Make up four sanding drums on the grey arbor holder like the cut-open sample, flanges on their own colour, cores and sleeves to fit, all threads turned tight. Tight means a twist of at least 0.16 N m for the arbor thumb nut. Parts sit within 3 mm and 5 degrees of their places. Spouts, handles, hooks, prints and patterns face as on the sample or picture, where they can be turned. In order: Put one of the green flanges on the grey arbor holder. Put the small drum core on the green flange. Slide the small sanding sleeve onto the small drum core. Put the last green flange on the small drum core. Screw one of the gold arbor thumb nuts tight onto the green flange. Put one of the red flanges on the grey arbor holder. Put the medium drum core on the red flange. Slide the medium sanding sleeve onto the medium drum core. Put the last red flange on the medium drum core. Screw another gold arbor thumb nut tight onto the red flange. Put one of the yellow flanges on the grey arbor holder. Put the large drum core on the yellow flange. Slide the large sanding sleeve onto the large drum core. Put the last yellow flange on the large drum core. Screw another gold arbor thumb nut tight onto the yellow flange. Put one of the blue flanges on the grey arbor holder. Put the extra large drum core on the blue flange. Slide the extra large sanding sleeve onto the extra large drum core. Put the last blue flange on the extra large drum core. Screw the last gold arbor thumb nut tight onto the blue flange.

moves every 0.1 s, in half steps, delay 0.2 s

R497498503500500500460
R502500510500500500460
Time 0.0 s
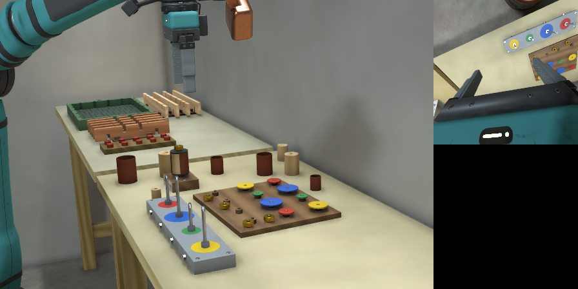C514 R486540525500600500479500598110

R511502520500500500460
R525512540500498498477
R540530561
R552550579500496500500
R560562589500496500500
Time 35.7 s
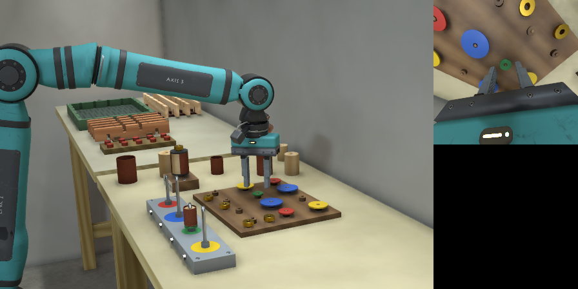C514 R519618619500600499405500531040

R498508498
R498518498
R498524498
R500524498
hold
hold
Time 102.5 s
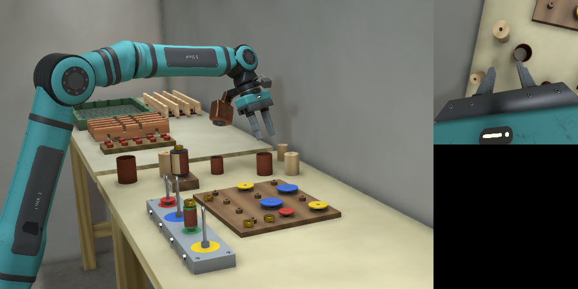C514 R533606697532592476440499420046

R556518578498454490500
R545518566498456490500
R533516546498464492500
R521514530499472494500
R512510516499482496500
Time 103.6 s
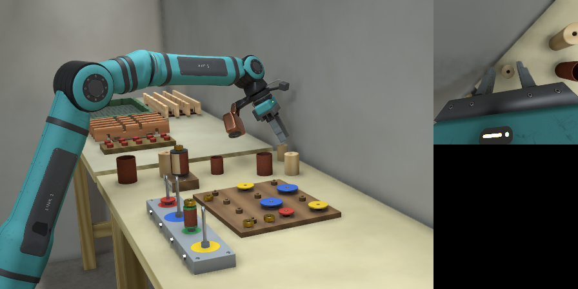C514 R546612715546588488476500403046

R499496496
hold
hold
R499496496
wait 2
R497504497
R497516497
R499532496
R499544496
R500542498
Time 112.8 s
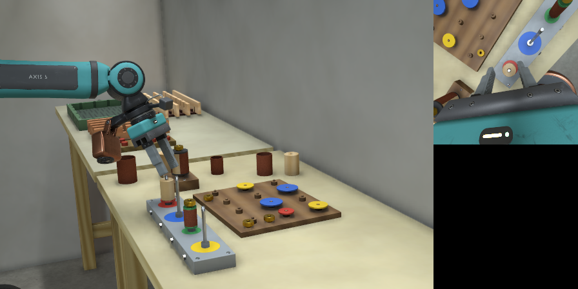C514 R468598606538591486466500406049

R539502631506500517500
R539514635508498517500
R539520635508498517500
R539524635508500517500
R539528635508500517500
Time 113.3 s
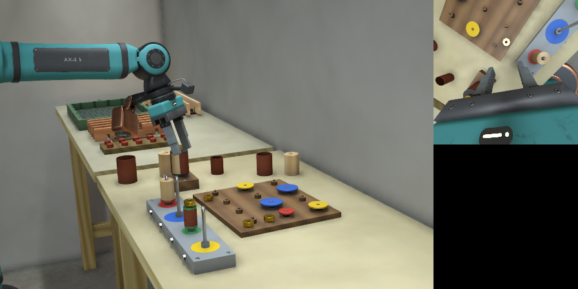C514 R476596631527596490466500406049

R539530635508500517500
R539532633508500517500
R539532631508500517500
R539536631508500517500
R538536627508498517500
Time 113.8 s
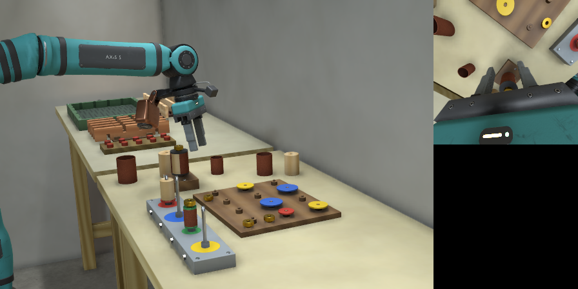C514 R484602659515599494466500406049

R534538618508498517500
R528536602507500515500
R520534575506500511500
R513528548504500507500
R505518523
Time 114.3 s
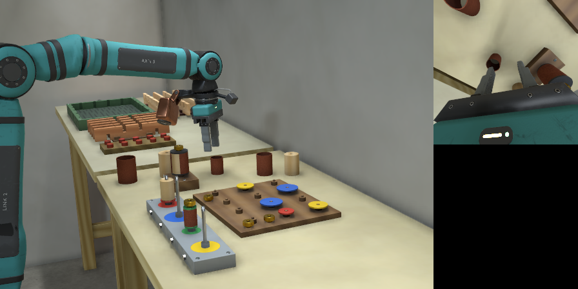C514 R492610684503600498466500406049

hold
R500500502
hold
hold
hold
hold
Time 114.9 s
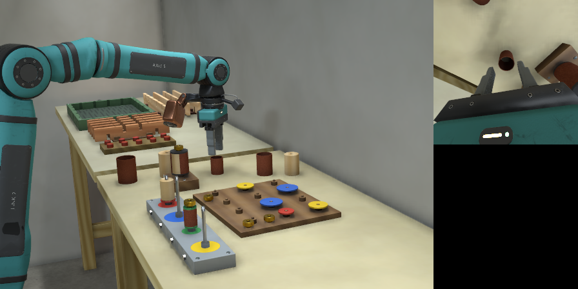C514 R493613689500600500466500406049

R499496496
R499496494
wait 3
R500506498
R501518496
R501536496
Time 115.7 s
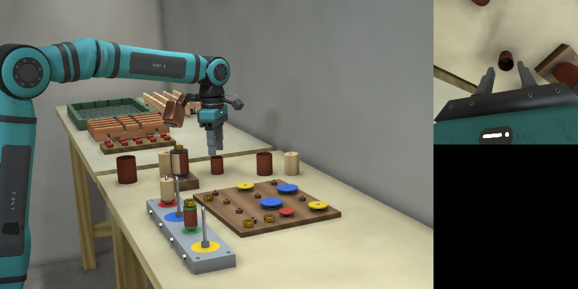C514 R493613688500600500466500406049

R499546496
R499544496
R500532498
hold
R498506498
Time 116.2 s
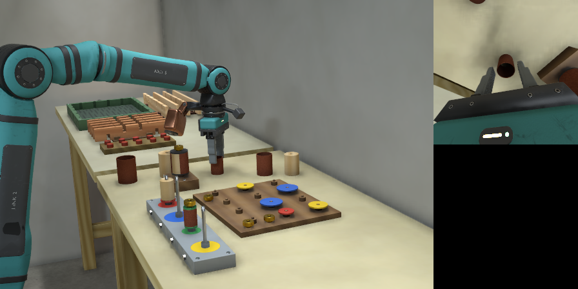C514 R493621688501600500466500406049

hold
R498498498500500500484
hold
hold
hold
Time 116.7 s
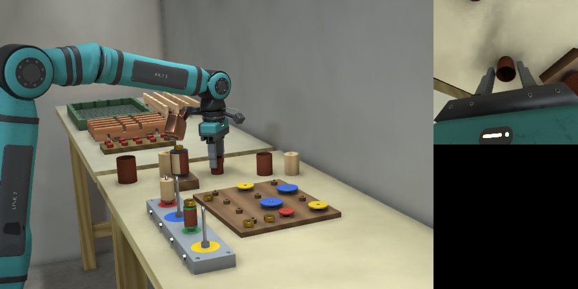C514 R493622688500600500466500406035

hold
hold
R499482496
R499462496
R496430489
R491404477
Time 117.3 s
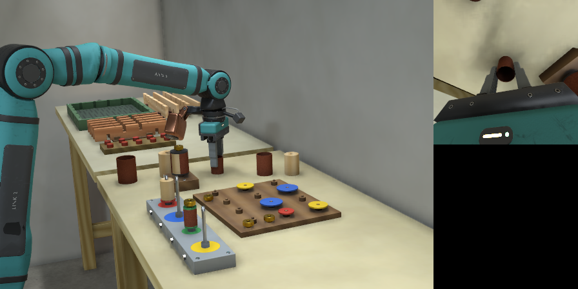C514 R493620688500600499466500406034

R484390456
R477390433
R470404408
R462420392
R458442380
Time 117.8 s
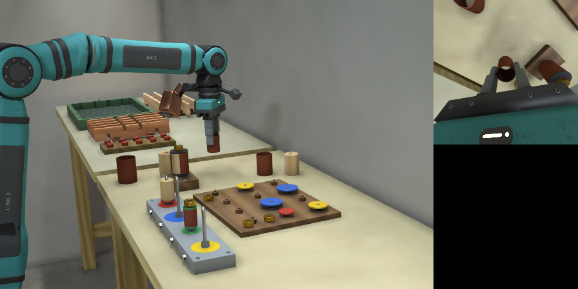C514 R490600678500600500466500406034

R456456374
R455472369
R455482367500500500500
R455490367
R455494367
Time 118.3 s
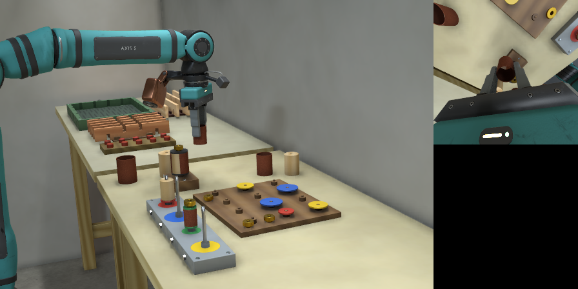C514 R482592653500600500466500406034

R455498367
R454500365
R452502365
R455504369
R457508378
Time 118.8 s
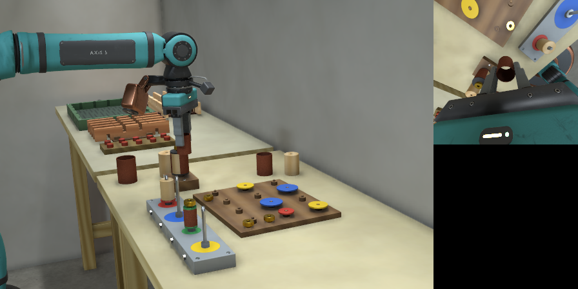C514 R473591625500600501466501406034

R463514394
R472518420
R482518447
R490514472
hold
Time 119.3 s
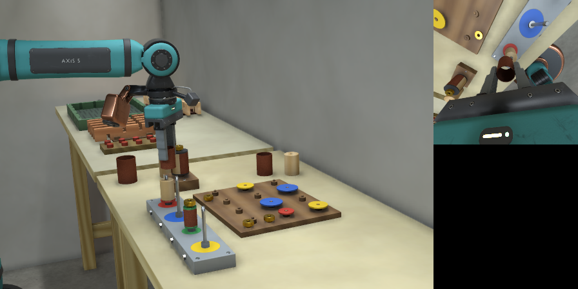C514 R466594605500600501466501406034

hold
R498498498
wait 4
R498500500
hold
hold
R498498500
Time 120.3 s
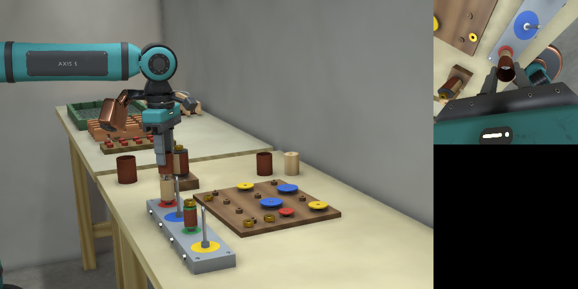C514 R466596603500600500466500406034

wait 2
R498506500
R497514503
R497522503
R498524500
R498524498
R498520498
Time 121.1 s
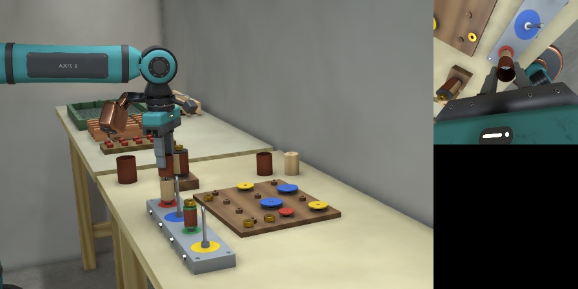C514 R465598604500600500466500406034

R498514500
hold
hold
hold
hold
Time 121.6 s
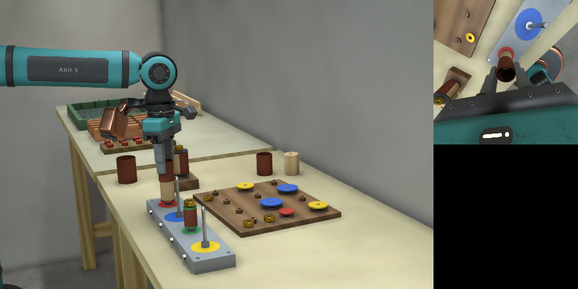C514 R465601604500600500466500406035

hold
R498516500
R498530500
R498550500
R498566500
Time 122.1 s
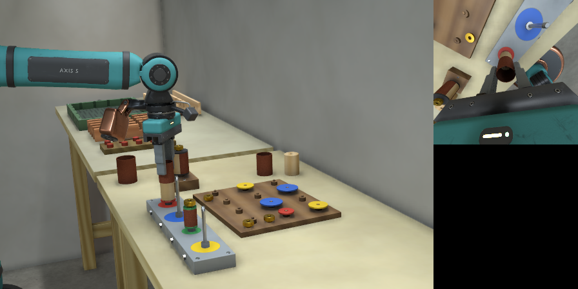C514 R466602604500600500466500406035

R500570500
R498570500500500502497
R500546500
hold
hold
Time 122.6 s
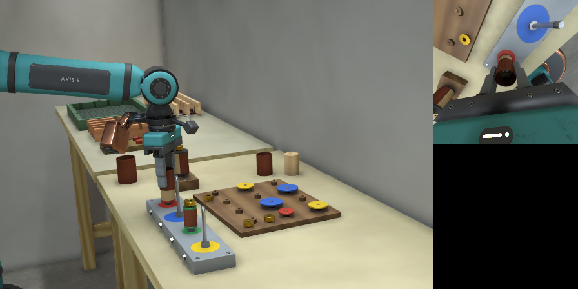C514 R466611604500600500466500406035

hold
hold
hold
hold
hold
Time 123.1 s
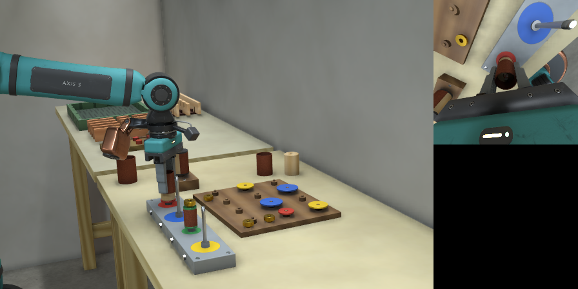C514 R466613604500600500466500406035

hold
R498512500500500500496
R498520500500500500509
R498528500
R498530500
R498518500
R498510500500500500509
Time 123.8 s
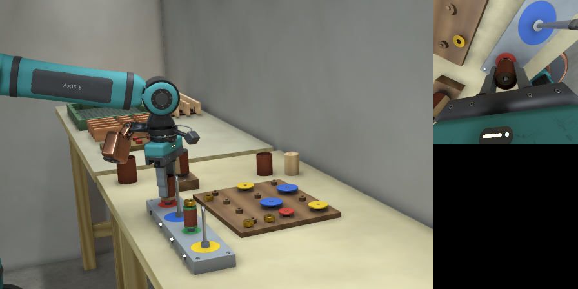C514 R466616604500600500466500406035

hold
R498502500500500500509
hold
hold
R498500500500500500509
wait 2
R498500500500500500513
hold
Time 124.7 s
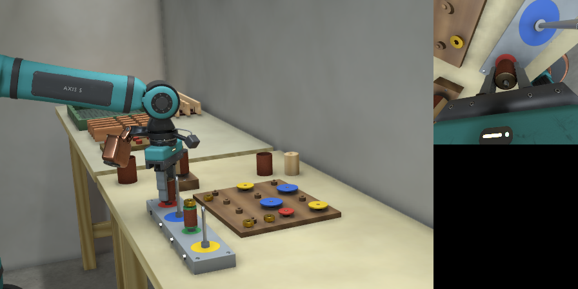C514 R466617604500600500466500406036

hold
R498498498
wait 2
R498484500
R498466500
R500438500
R503420497
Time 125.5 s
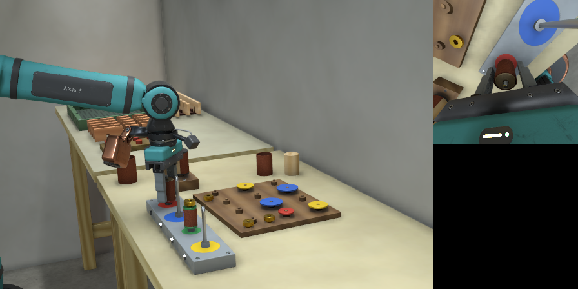C514 R465617604500600500466500406049

R525424493
R550440485
R585468475
R608488468
R621504465
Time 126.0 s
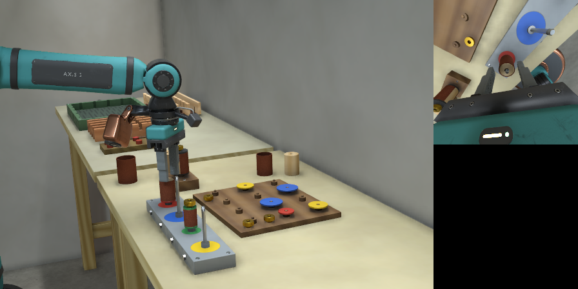C514 R471603602500600500466500406049

R625514465500500500500
R627520464
R625524463
R625528463
R623530465
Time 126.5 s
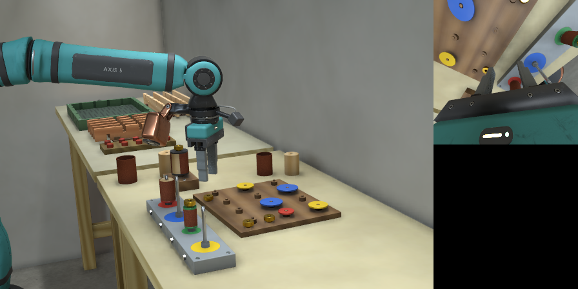C514 R496605596500600500466500406049

R625532465
R621534465
R610536468
R593536474
R568532481
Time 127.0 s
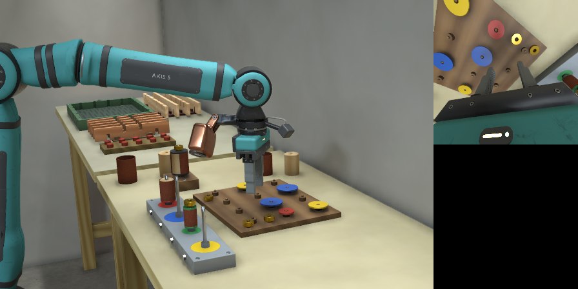C514 R522612588499600500466500406049

R543526489
R521516493
hold
hold
hold
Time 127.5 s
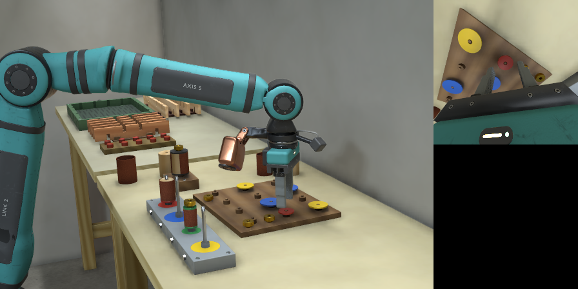C514 R534618585500600500466500406049

R498508500
R498516502
R498524502
R498522502
R498514500
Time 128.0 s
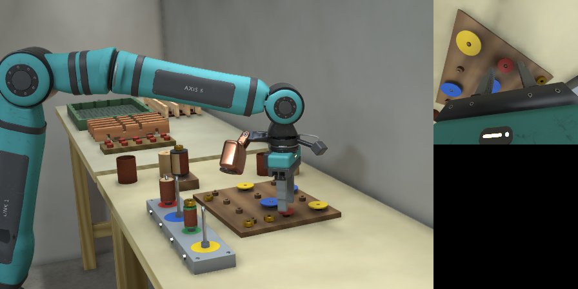C514 R534621585500600500466500406049

hold
hold
R498498500500500500460
R498498500500500500460
R498498500500500500460
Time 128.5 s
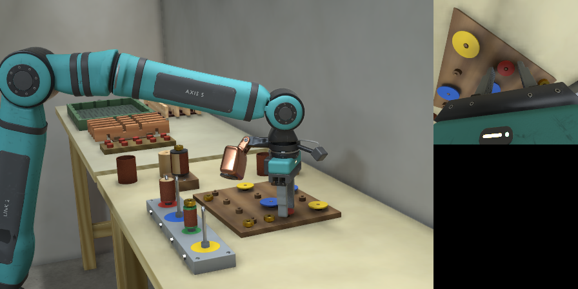C514 R534623585500600500466500406047

R498498500500500500490
R498498500500500500490
R498498500500500500490
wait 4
R496484501500502500500
R492470502500506500500
R467454509500512500500
R438446517500516498500
